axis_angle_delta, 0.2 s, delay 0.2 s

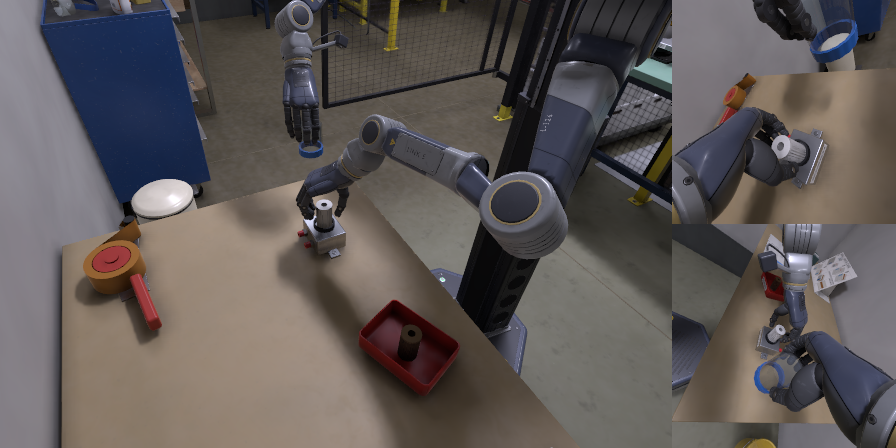R 418 -179 974, -1 0 -100, 18 98 0, 48, tips 15 18 124, 22 81 126, 4 80 125, -12 73 122, -27 75 109. L 436 -14 874, 0 0 -100, -85 53 0, 42, tips 15 -19 124, 21 -78 125, 3 -76 125, -12 -73 122, -28 -76 110. Base. Camera 648 656 1471, -25 -70 -67, -94 33 1

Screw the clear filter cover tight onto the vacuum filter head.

right position: 0.0 0.1 0.0; rotation: 0.04 0.06 1.00 0.5; gripper: 3.3; thumb: 0.4 4.0 -1.4; index: -0.2 -2.6 -0.5; middle: 0.1 -1.5 -0.3; ring: 0.0 0.0 0.0; little: 0.0 0.0 0.0
left position: 0.0 0.0 0.5; gripper: 4.7; thumb: 0.0 0.3 0.0; index: 0.0 -0.1 0.0; middle: 0.1 -0.2 0.0; ring: 0.0 -0.5 0.0; little: 0.0 -0.5 0.0
base: 0.0 0.0 0.0
